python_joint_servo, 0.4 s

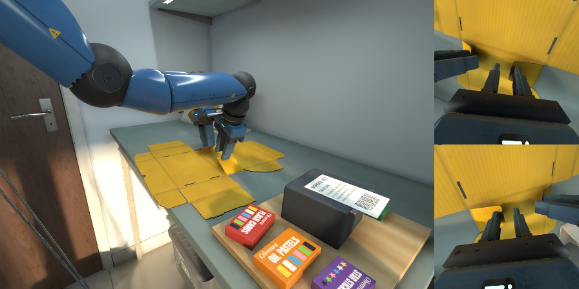R joints -8 36 55 21 -88 8, 637 -56 48, 0 36 -93, 1 93 36, 30. L joints -10 37 54 21 -87 9, 638 40 48, 0 -36 -93, 1 93 -36, 30. Torso joints 802. Base. Camera 299 -579 298, 49 81 -34, 86 -51 1
right.servo_j([-0.141, 0.633, 0.962, 0.368, -1.542, 0.147])
right.gripper.move(0.030)
left.servo_j([-0.167, 0.646, 0.940, 0.368, -1.524, 0.150])
left.gripper.move(0.030)
torso.move(0.802)
base.move(0.000, 0.000, 0.000)

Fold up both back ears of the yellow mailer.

right.servo_j([-0.152, 0.642, 0.895, 0.316, -1.490, 0.141])
left.servo_j([-0.179, 0.662, 0.862, 0.314, -1.472, 0.144])
